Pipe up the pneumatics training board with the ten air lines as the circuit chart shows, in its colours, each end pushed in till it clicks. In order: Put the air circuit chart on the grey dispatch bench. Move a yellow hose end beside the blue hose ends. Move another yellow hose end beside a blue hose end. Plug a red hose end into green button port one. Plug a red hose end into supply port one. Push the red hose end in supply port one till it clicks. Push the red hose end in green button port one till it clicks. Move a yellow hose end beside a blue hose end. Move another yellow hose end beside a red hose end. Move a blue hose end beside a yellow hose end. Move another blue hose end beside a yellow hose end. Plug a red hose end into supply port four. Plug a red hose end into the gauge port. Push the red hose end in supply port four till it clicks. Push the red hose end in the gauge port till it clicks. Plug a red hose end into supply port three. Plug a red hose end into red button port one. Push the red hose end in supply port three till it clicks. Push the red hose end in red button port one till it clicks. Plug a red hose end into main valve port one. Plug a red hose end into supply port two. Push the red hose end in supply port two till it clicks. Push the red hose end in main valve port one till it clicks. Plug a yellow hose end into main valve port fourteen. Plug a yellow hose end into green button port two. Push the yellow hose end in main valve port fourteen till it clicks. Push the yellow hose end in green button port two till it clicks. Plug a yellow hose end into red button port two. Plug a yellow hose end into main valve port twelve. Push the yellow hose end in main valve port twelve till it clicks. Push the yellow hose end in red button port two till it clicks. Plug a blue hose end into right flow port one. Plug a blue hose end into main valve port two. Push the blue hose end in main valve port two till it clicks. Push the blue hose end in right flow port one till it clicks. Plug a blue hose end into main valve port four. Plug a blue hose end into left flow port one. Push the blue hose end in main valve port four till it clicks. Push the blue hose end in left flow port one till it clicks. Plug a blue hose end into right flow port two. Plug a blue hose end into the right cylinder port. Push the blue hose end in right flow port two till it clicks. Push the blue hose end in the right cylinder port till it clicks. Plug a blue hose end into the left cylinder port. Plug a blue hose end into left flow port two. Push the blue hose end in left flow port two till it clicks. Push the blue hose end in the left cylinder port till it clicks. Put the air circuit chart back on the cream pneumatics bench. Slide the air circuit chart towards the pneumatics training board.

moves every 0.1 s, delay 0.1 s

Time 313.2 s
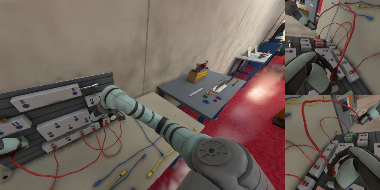C535 R453597333492585552411517458003t515527591i516548592m506538553e532600327 L395591290453586521436483425003t516473591i515452592m506463554e392599214 E462531

R501502500t501508497i501493496 L502503502t499493497i501507496
R500505501501499500500t501510496i501491495 L505508505500501500500t500491496i502509495m500500499
R500510502501497500500 L508515511500503500500
R500516504501496501500i502490494m500500499 L510522517500504500500t501490496i502510495
